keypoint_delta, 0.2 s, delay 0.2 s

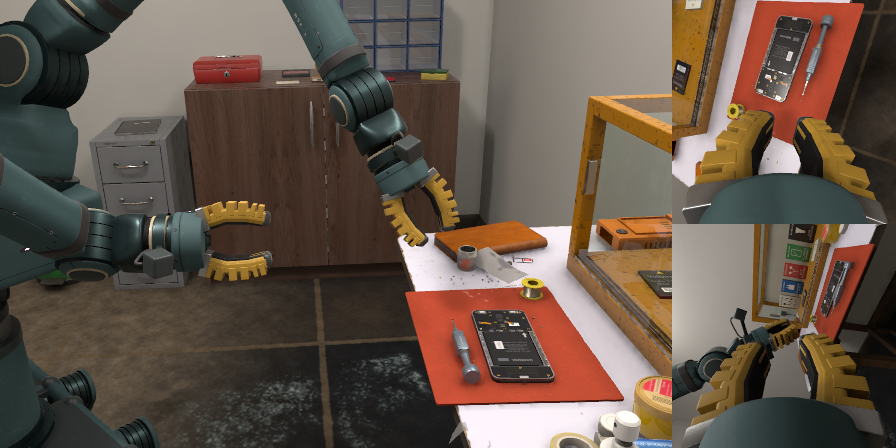R -96 295 674, 100 2 8, 1 95 -30, 31. L 120 325 762, 46 82 -34, -89 43 -17, 22. Camera 447, -1 38 92, 100 2 0

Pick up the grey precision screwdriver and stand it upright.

R553514526499498487499494513 L504517402493513535487518526
